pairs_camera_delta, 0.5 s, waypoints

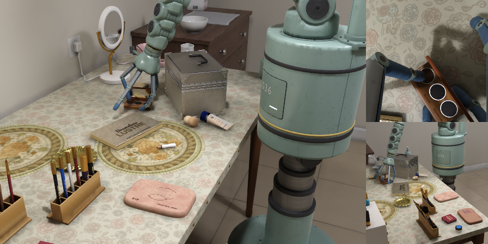R -185 -79 1477, -39 80 45, 91 39 9, 61, tips 0 -14 184, 103 -33 189, 27 37 191, -29 40 191, -119 -39 182. Camera 623, 1 -89 -45

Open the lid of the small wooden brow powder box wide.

position x=+21 y=+14 z=-28 rotation rx=-0.1 ry=-4.8 rz=-2.0 grip=-7 thumb thumb_x=+0 thumb_y=-8 thumb_z=+3 index index_x=-2 index_y=+1 index_z=+1 middle middle_x=-10 middle_y=-14 middle_z=-3 ring ring_x=+10 ring_y=-14 ring_z=-3 little little_x=+2 little_y=+0 little_z=+2
